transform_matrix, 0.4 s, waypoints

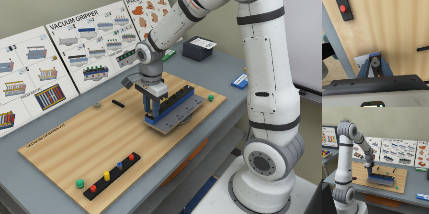R 469 -26 89, 1 -1 -100, 99 -15 1, 32. Base. Camera -35 549 680, 50 -62 -60, -78 -63 1
matrix: 0.147 0.989 0.006 0.469 0.989 -0.147 -0.007 -0.026 -0.006 0.007 -1.000 0.089; gripper: 0.032
base: 0.000 0.000 0.000

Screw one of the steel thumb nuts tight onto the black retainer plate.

matrix: -0.713 0.702 0.000 0.469 0.702 0.713 -0.006 -0.026 -0.004 -0.004 -1.000 0.088
